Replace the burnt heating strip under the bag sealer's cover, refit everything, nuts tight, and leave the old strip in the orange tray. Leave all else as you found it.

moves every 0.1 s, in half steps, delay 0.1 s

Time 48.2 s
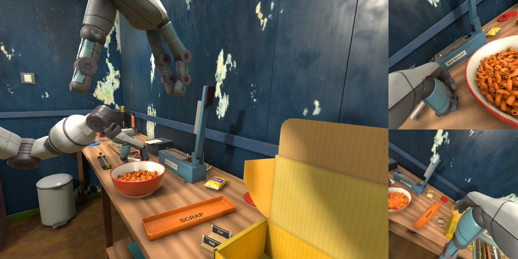C511 R480495327500600500581500559119t521486652i530630654m506630655e455495209 L440579450500600500419500441023t521464653i533413654m510428656e316570462

Lt500496499i500499500m500504498
Lt500501500m501500500
Lt499502500i500497500
Lm500500499
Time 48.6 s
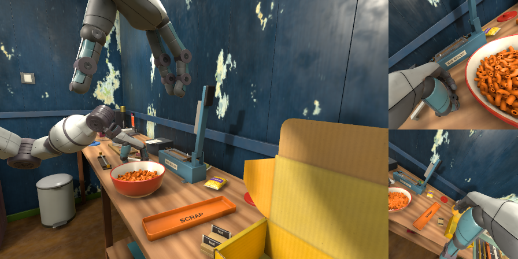C511 R480495327500600500581500559119t521486652i530630654m506630655e455495209 L440579450500600500419500441025t522465653i533412654m510427656e316570462

Lt499501500i500498500m500499499
Lt499503500i500496500m500497500
Lt500507500i500493501m500492500
Lt500510500i500490501m499486499
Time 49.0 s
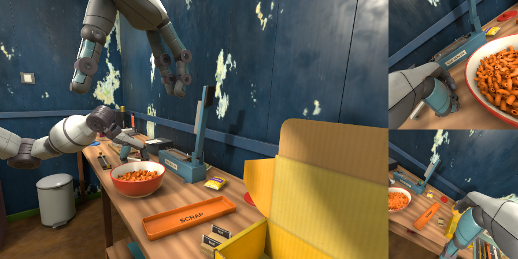C511 R480495327500600500581500559119t521486652i530630654m506630655e455495209 L440580450500600500419500441031t521468653i533408654m510424656e316570462

Lt501510500i501489500m499480499
Lt501506500i501493500
Li500498500m500494500
Li500501500
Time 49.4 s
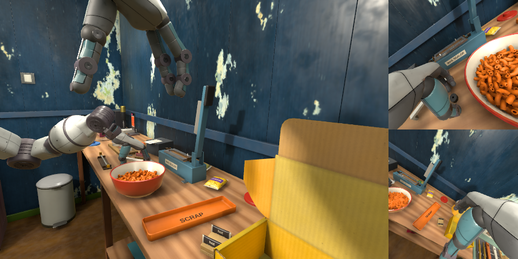C511 R480495327500600500581500559119t521486652i530630654m506630655e455495209 L440580450500600500419500441057t521478653i534397655m509405654e316570462

Li500502500
L500498500i500502500
L500486500i500503500
L500468500i500503500
L500440500i500503500
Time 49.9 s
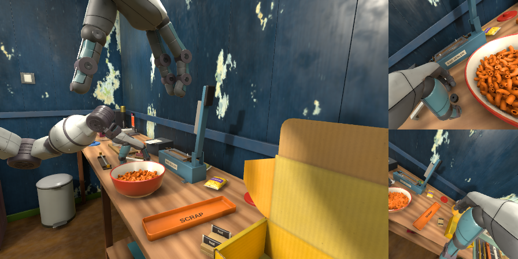C511 R480495327500600500581500559119t521486652i530630654m506630655e455495209 L440578450500600500419500441055t522479653i534400655m509405655e317569462

L503416500i500503500
L506400501i500503500e547458521
L518400505i500503500e557452521
L549424514
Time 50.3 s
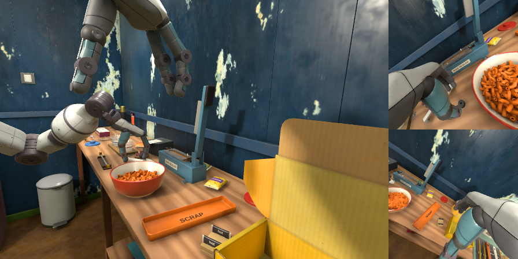C511 R480495327500600500581500559119t521486652i530630654m506630655e455495209 L441560450501600500419501441054t522479653i534404655m509405655e326561466

L583458525
L602486531502500499500i500501500
L608498532
L607502530
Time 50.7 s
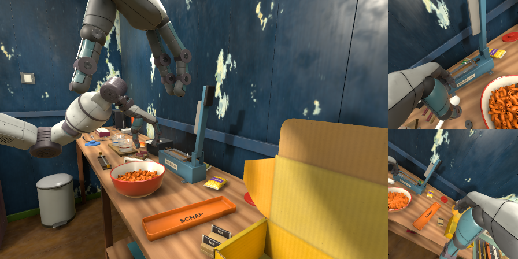C511 R480495327500600500581500559119t521486652i530630654m506630655e455495209 L459552455500600500419500441053t522479653i534405655m509405655e344555463

L605500531502500496500
L598504529e563472482
L586510525e552474483
L557518519505500497500
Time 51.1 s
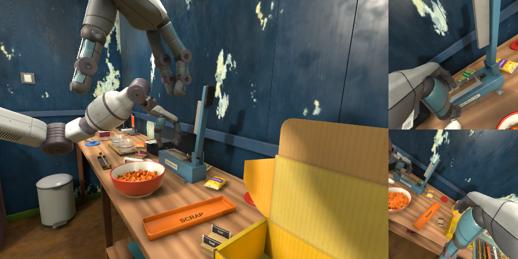C511 R480495327500600500581500559119t521486652i530630654m506630655e455495209 L480552461500600500419500441053t522479653i533406655m509405655e358549459

L529526509
L508520504
L501508502500500497500
hold
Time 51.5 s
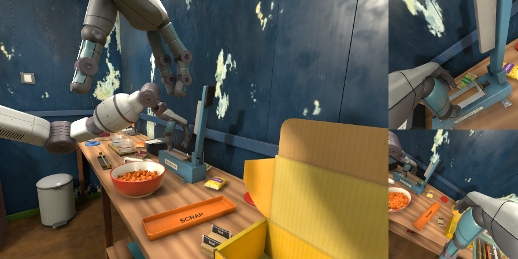C511 R480495327500600500581500559119t521486652i530630654m506630655e455495209 L486555463502600502419502441052t522479653i533406655m509405655e360549458

hold
L500516500
L500528500
L500532500
